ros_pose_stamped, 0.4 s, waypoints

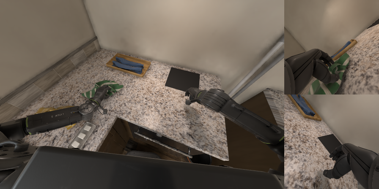R 451 -227 1017, 9 0 -100, 100 0 9, 39, tips 12 14 105, 18 66 105, 3 65 105, -10 66 102, -23 68 92. L 486 271 964, 62 -8 -78, -77 11 -62, 32, tips 13 -17 104, 18 -62 105, 3 -62 105, -11 -62 102, -23 -64 92. Base. Head 6 54. Camera 125 8 1482, 58 6 -81, 10 -100 0
right_pose: {position: {x: 0.4506, y: -0.2272, z: 1.0173}, orientation: {x: 0.706, y: 0.706, z: 0.034, w: 0.033}}
right_gripper: {position: 0.0394}
right_thumb: {thumb_x: 0.0123, thumb_y: 0.0135, thumb_z: 0.1045}
right_index: {index_x: 0.0176, index_y: 0.0655, index_z: 0.1052}
right_middle: {middle_x: 0.0034, middle_y: 0.0655, middle_z: 0.1054}
right_ring: {ring_x: -0.0103, ring_y: 0.0661, ring_z: 0.1018}
right_little: {little_x: -0.0235, little_y: 0.0676, little_z: 0.0921}
left_pose: {position: {x: 0.4857, y: 0.2705, z: 0.9639}, orientation: {x: -0.619, y: 0.712, z: -0.248, w: 0.219}}
left_gripper: {position: 0.0322}
left_thumb: {thumb_x: 0.0128, thumb_y: -0.0170, thumb_z: 0.1042}
left_index: {index_x: 0.0175, index_y: -0.0618, index_z: 0.1053}
left_middle: {middle_x: 0.0034, middle_y: -0.0617, middle_z: 0.1051}
left_ring: {ring_x: -0.0106, ring_y: -0.0624, ring_z: 0.1021}
left_little: {little_x: -0.0229, little_y: -0.0639, little_z: 0.0920}
base: {forward: 0.0000, left: 0.0000, turn_left: 0.000}
head: {pan: 0.100, tilt: 0.948}

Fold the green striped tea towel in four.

right_pose: {position: {x: 0.4506, y: -0.2271, z: 1.0174}, orientation: {x: 0.706, y: 0.706, z: 0.034, w: 0.034}}
right_gripper: {position: 0.0396}
right_thumb: {thumb_x: 0.0124, thumb_y: 0.0133, thumb_z: 0.1045}
right_index: {index_x: 0.0175, index_y: 0.0656, index_z: 0.1053}
right_middle: {middle_x: 0.0034, middle_y: 0.0659, middle_z: 0.1053}
right_ring: {ring_x: -0.0102, ring_y: 0.0663, ring_z: 0.1018}
right_little: {little_x: -0.0235, little_y: 0.0677, little_z: 0.0921}
left_pose: {position: {x: 0.5202, y: 0.2651, z: 0.9586}, orientation: {x: -0.613, y: 0.716, z: -0.255, w: 0.215}}
left_gripper: {position: 0.0324}
left_thumb: {thumb_x: 0.0129, thumb_y: -0.0169, thumb_z: 0.1042}
left_index: {index_x: 0.0175, index_y: -0.0612, index_z: 0.1051}
left_middle: {middle_x: 0.0033, middle_y: -0.0618, middle_z: 0.1051}
left_ring: {ring_x: -0.0106, ring_y: -0.0624, ring_z: 0.1022}
left_little: {little_x: -0.0228, little_y: -0.0643, little_z: 0.0919}
base: {forward: 0.0001, left: 0.0001, turn_left: 0.000}
